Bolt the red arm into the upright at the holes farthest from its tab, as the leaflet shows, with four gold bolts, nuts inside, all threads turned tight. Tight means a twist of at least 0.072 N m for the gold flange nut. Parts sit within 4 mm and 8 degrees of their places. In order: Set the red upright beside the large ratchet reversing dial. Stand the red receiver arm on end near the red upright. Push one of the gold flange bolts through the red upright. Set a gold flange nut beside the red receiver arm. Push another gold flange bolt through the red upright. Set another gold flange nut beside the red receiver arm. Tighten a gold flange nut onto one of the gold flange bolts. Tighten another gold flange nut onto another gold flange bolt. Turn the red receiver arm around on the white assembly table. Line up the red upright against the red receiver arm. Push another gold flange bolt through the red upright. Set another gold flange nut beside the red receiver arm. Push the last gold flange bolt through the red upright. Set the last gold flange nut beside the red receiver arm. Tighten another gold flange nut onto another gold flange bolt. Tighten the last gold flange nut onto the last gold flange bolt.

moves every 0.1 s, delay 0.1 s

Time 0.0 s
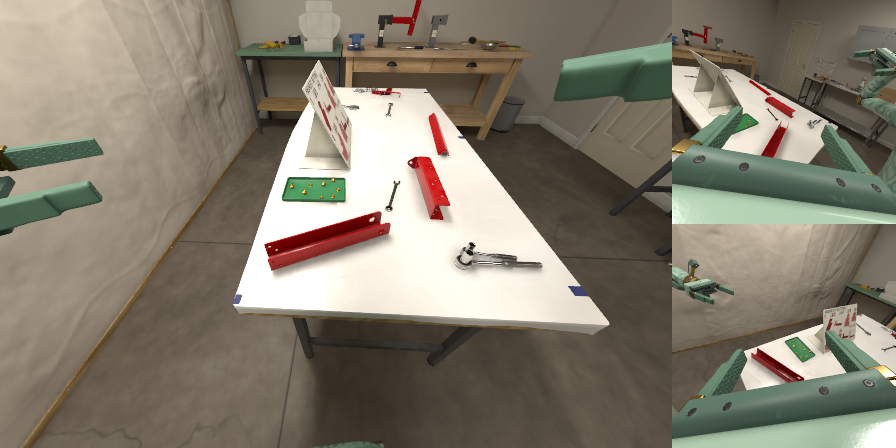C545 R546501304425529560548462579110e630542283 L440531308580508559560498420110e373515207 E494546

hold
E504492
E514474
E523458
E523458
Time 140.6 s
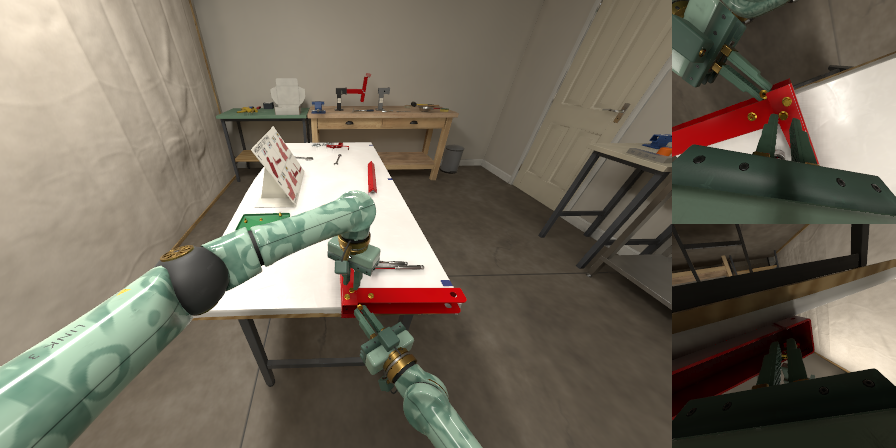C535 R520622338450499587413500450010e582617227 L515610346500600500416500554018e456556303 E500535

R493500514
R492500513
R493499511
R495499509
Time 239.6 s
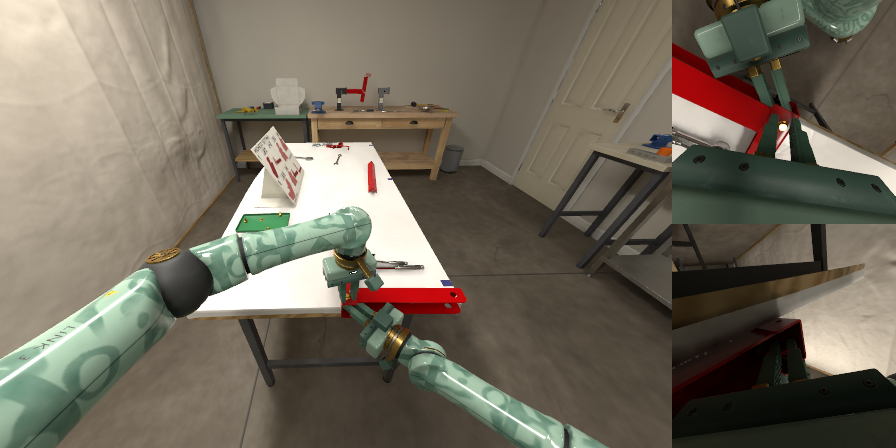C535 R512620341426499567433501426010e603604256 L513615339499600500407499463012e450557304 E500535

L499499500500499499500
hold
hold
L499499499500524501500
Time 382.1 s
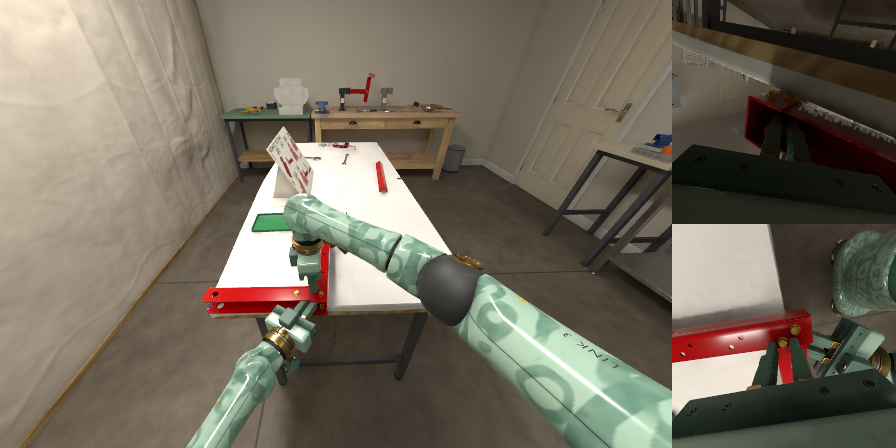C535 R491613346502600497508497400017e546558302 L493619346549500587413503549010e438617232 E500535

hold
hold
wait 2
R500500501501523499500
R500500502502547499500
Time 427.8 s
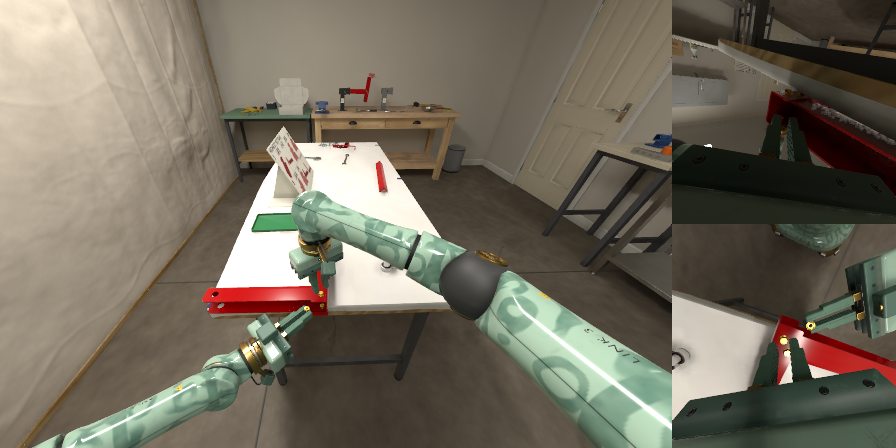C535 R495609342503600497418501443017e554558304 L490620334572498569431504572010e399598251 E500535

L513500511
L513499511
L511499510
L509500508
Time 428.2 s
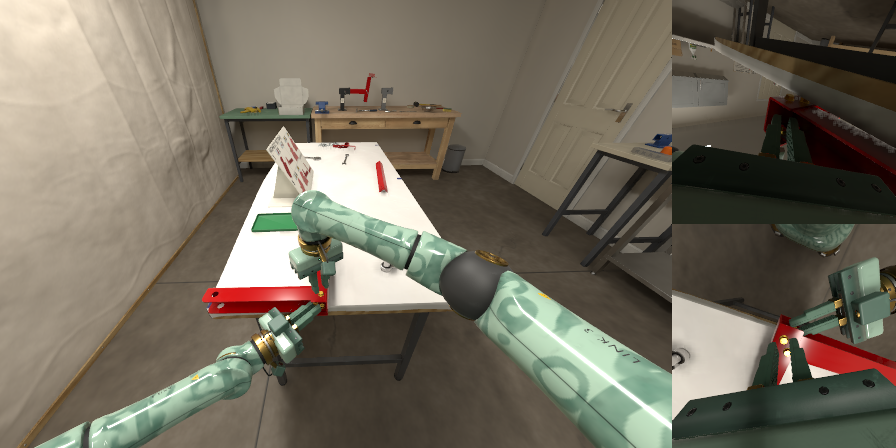C535 R495609342503600497418501443017e554558304 L495620339572498569431504572010e404600255 E500535

L506499504
L502499502
hold
L501498500
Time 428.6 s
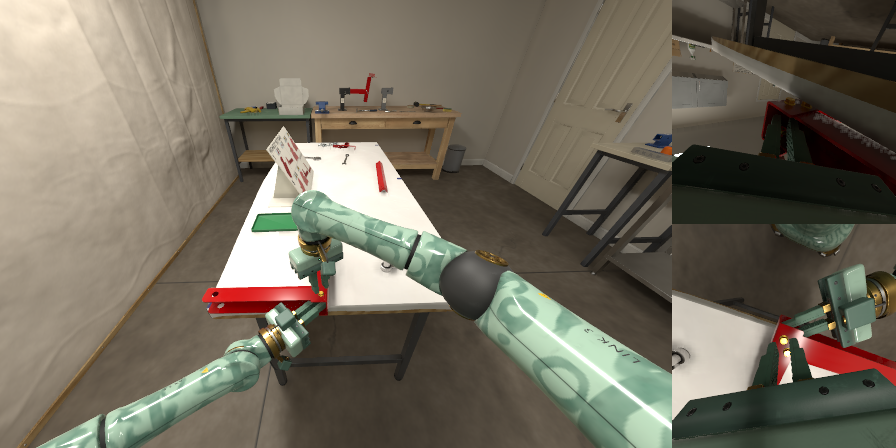C535 R495609342503600497418501443017e554558304 L497620342572498569431504572010e407601256 E500535

L501497500
L501496499
L501498499
hold
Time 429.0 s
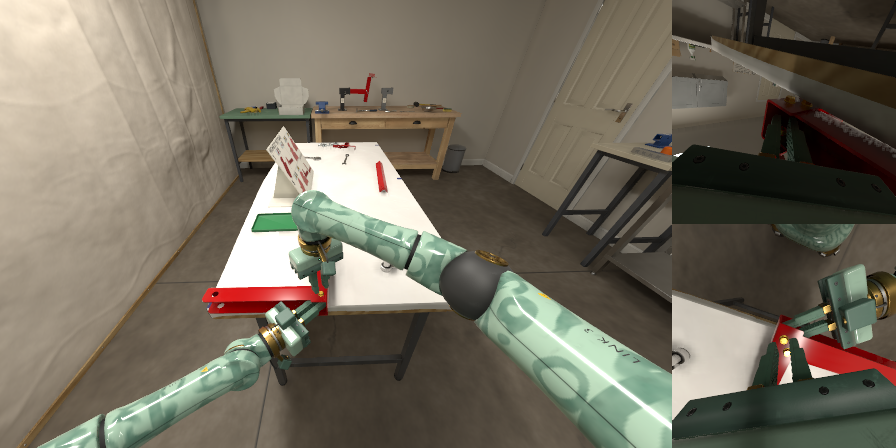C535 R495609342503600497418501443017e554558304 L497620342572499569431503572010e407601256 E500535

hold
L501498500
L501497500
L501496500
L501496499
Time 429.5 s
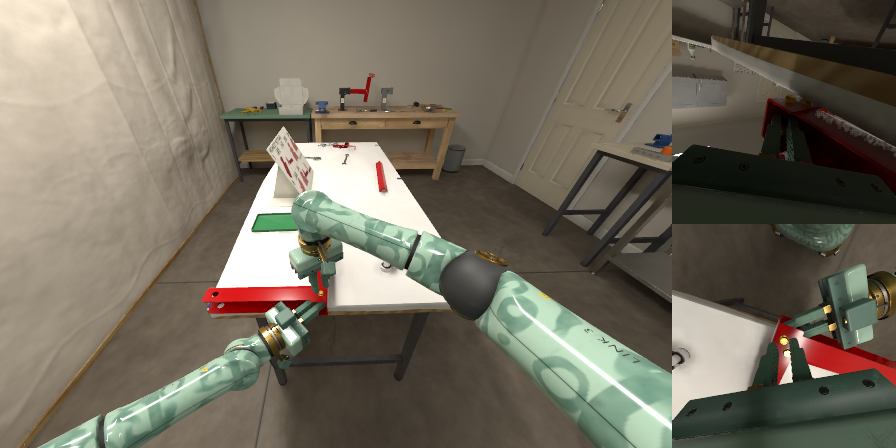C535 R495609342503600497418501443017e554558304 L497619342572499569431503572010e407601256 E500535

L501496499500500499500
L501496499
L501499499500500500500
L501499499501500500500
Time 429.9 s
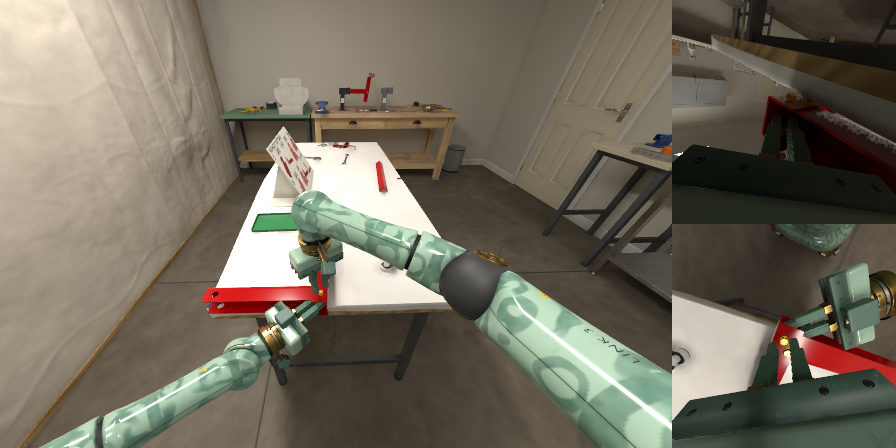C535 R495609342503600497418501443017e554558304 L497619342572499569431504572010e407601255 E500535

hold
hold
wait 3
L501500500
hold
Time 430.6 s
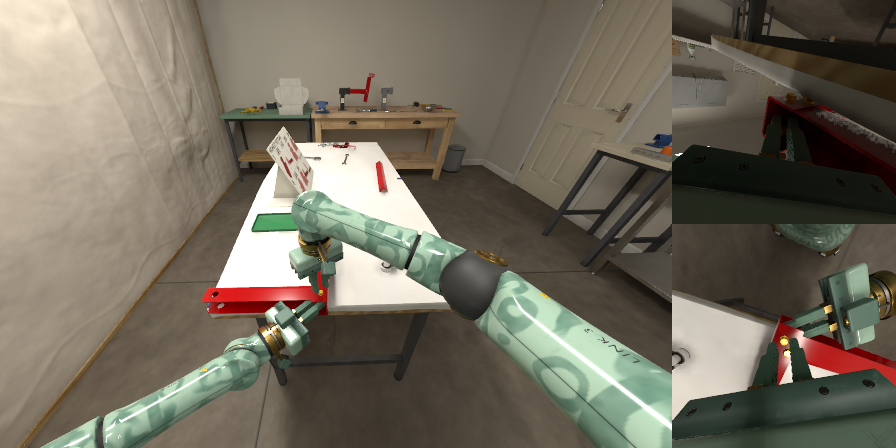C535 R495609342503600497418501443017e554558304 L497619342572499569431503572010e407601256 E500535

L502501500
hold
hold
hold
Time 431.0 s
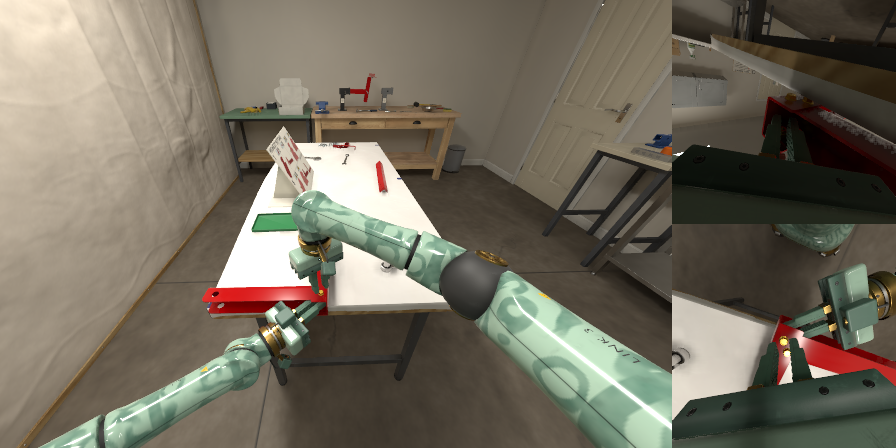C535 R495609342503600497418501443017e554558304 L498619342572498569431503572010e407601256 E500535

L501499499
L501498499
L501497499
L501500499
hold
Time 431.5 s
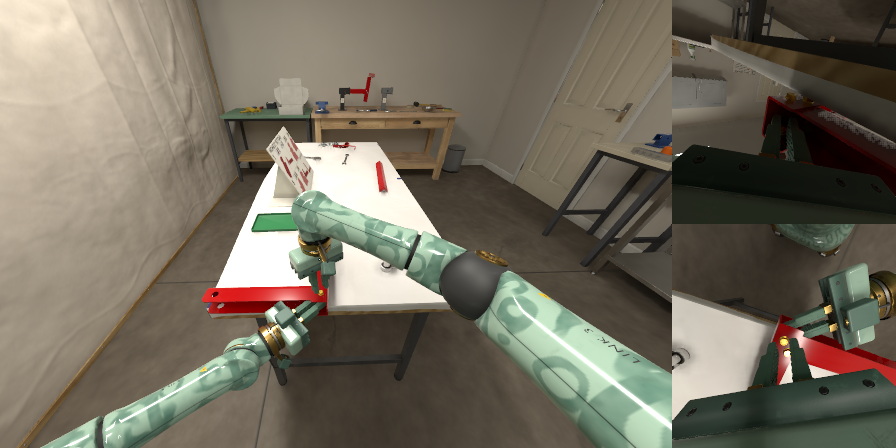C535 R495609342503600497418501443017e554558304 L497619342572499569431503572010e407601255 E500535

hold
hold
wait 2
R501500499500493500500
R501501499500485500500
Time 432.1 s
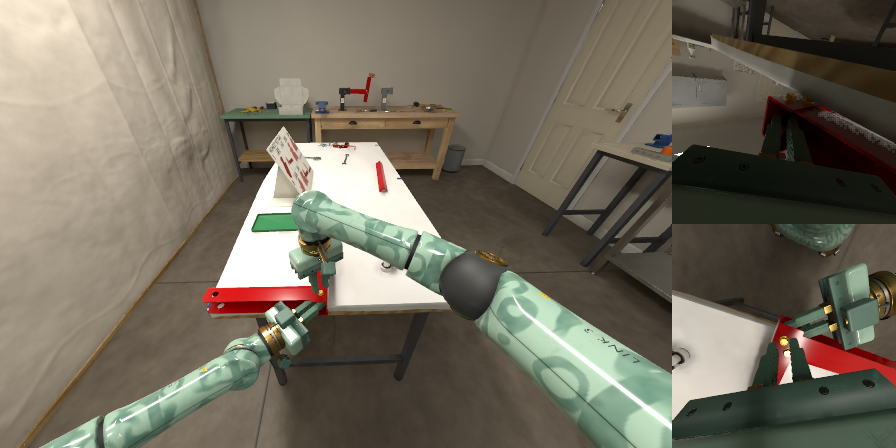C535 R495609342503600497419501442017e554558304 L497619342572498569431503572010e407601256 E500535

R501501500499475501500
R502501500499466501500
R502502500499461501500
R502502500498460501500
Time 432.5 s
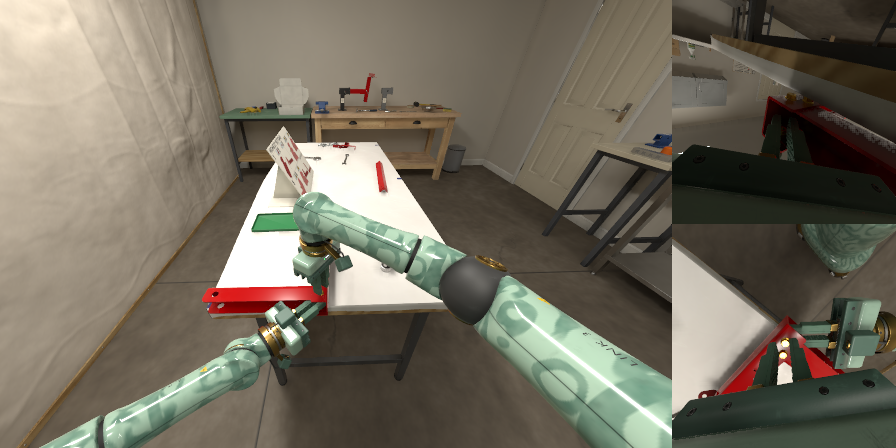C535 R496610342503600498450499413017e555560304 L497619342572498569431503572010e407601256 E500535

R502502500499463500500
R502502499499467501500
R502503499499477501500
R501503500500488500500
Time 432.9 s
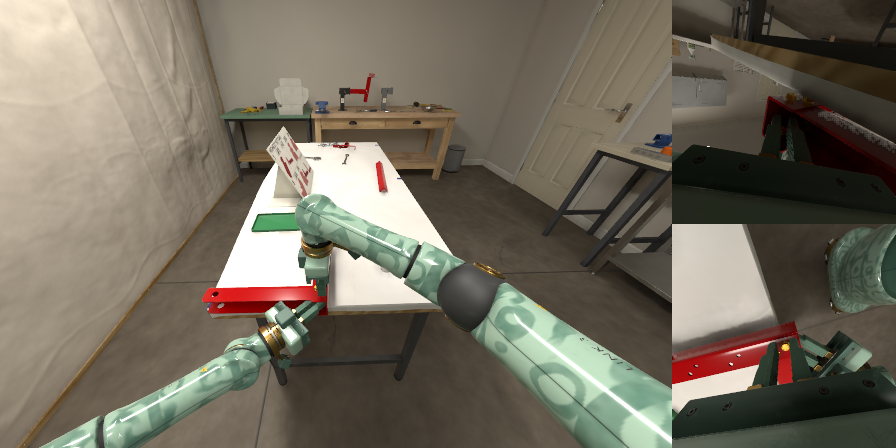C535 R497611342503600497502497400017e554563303 L497619342572498569431503572010e407601256 E500535

R500503500
R500503499
hold
hold
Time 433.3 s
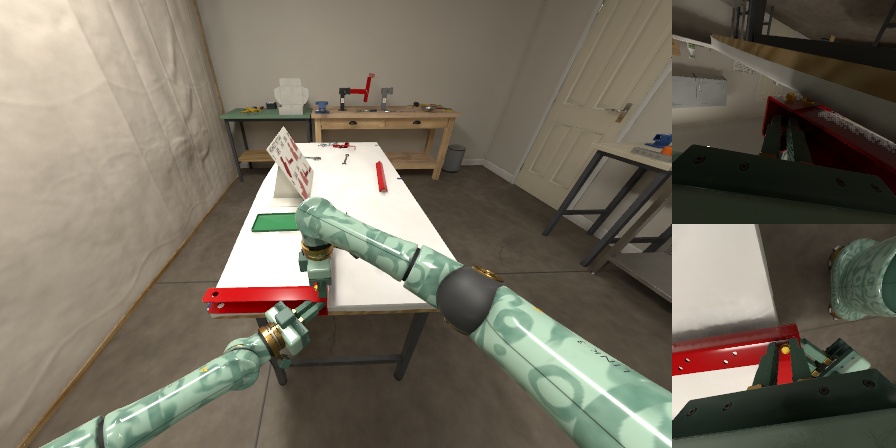C535 R497612342503600497508497400017e554564302 L497619342572498569431503572010e407601256 E500535

hold
R500500499500500500483
hold
hold
R501499500
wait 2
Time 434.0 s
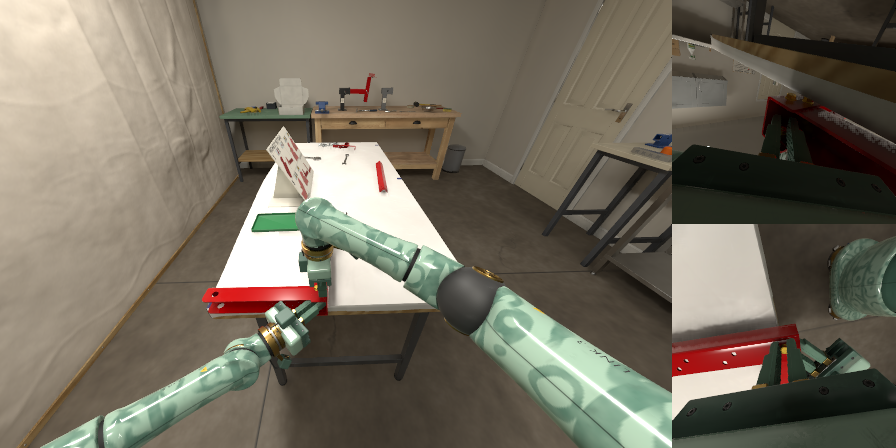C535 R497612342503600497508497400010e554564302 L497619342572498569431503572010e407601256 E500535

R501500499501523500500
R500500498502546499500
R500500498502554498500
R499500498502555499500
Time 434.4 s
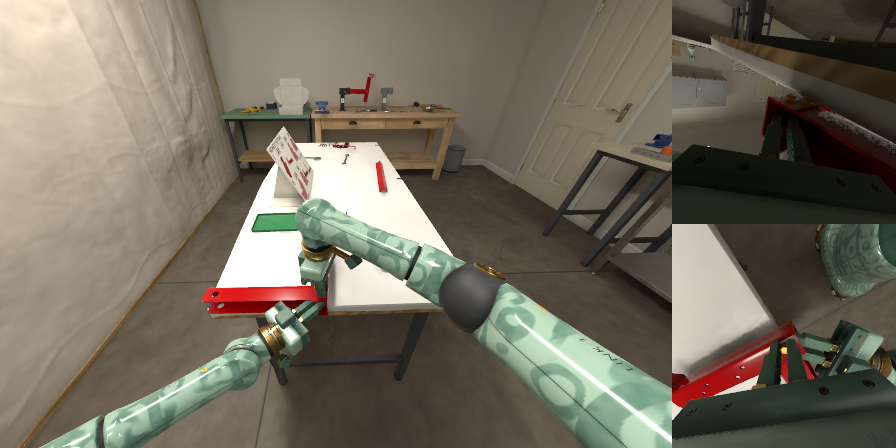C535 R497613341503600497464498407010e555563303 L497619342572499569431503572010e407601256 E500535

R499500498502554499500 L502499500
R499500499502555499500
R498500499502555499500
R498499499503554499500
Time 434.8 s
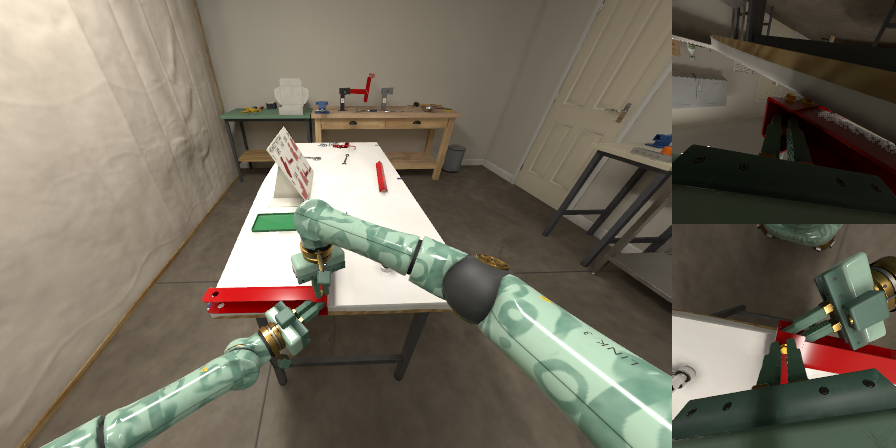C535 R496613341503600497406502465010e556560304 L498619342572499569431503572010e407601256 E500535

R497499500503554499500
R498499500502551500510e498496501 L501499499
R499499500501531500507
R500500500501507500500
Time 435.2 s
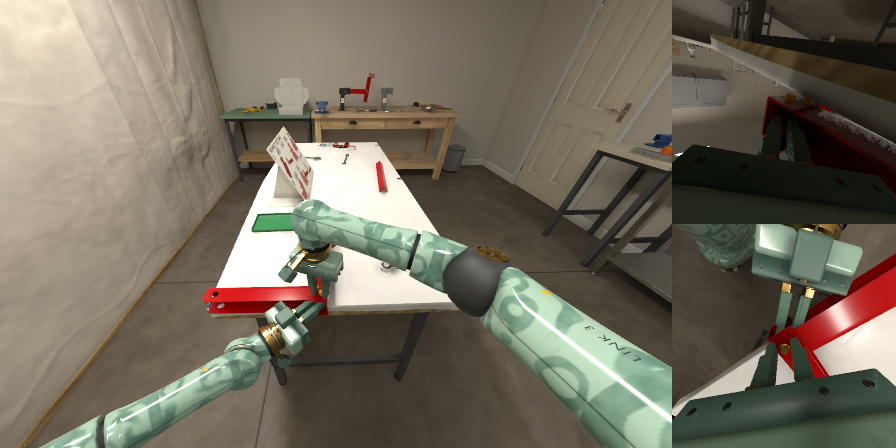C535 R495613341503600497408504540020e555557305 L497619342572499569431503572010e407601256 E500535

R501499499500478501500
R502499499498455501500
R503499499498446501500
R502499500498446501500
